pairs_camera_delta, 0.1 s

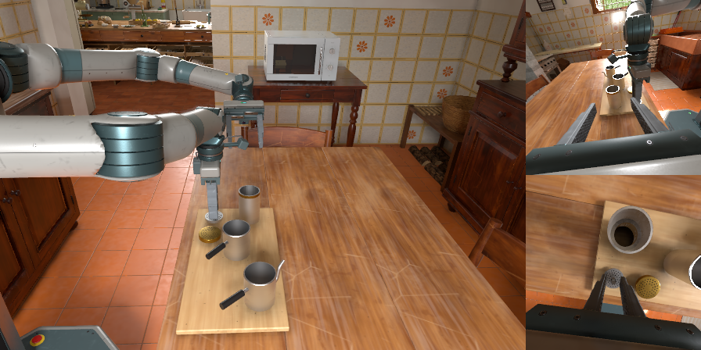R -137 98 1014, -2 88 48, 9 48 -87, 30. L -52 -97 1097, 7 80 -60, -100 2 -8, 80. Base. Camera 614, 2 -88 -48

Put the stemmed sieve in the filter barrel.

R: position x=+0 y=+0 z=+0 grip=-30 | L: position x=+0 y=+0 z=+0 | base forward=+0 left=+0 turn_left=+0.0
